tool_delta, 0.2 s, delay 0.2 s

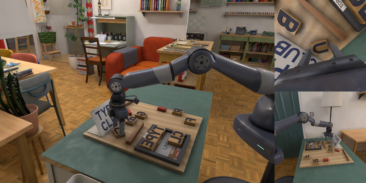R -78 490 719, 0 100 0, 48 0 -88, 66. Base. Camera 540, 1 39 92, 100 -2 0

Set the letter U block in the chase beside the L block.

R499499509500500500500
